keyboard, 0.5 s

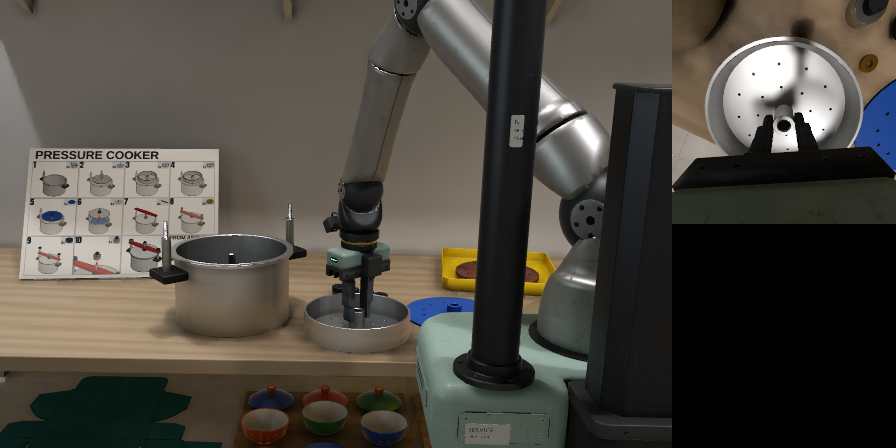R 46 459 1245, 0 100 0, 77 0 64, 27. Base. Camera 498, 0 23 97, 100 -2 0

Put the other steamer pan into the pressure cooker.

> a1 r86 x27
